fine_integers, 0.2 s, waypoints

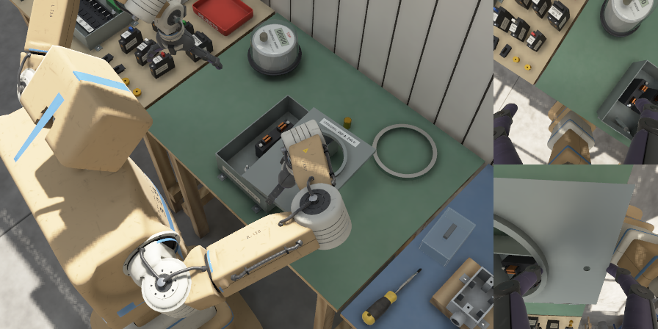R 402 -106 140, -7 25 -97, -98 -22 2, 89, tips 0 -53 146, 0 53 147. L 366 280 272, 12 12 -98, 70 -71 0, 126, tips 0 92 134, 0 -91 135. Base. Camera -12 -677 1439, 25 45 -86, 82 -57 -6
40204,-10586,13964,-23185,18655,3210,8883,0,-5263,14619,0,5280,14677,36628,28041,27170,-28342,-11659,-2466,12610,0,9228,13414,0,-9129,13476,0,0,0

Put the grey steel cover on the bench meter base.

39258,-1415,13964,-22824,18815,3054,7387,0,-962,13722,0,-1022,12677,36628,28041,27170,-28354,-11665,-2457,12610,0,9208,13466,0,-9180,13442,0,0,0
